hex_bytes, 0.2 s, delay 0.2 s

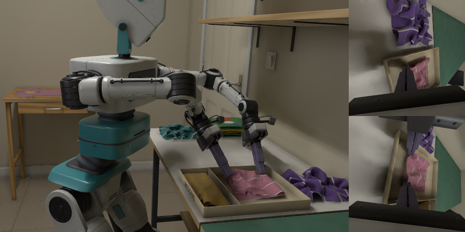R 213 478 1170, 47 74 -48, 18 -61 -77, 3. L 338 480 1201, 14 79 -60, 18 -62 -77, 2. Base. Camera 513, 1 23 97, 100 -5 0

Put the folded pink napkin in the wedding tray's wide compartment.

8107F17BA7F37F67F5DC37F37F67C17F180C816DE4800800800
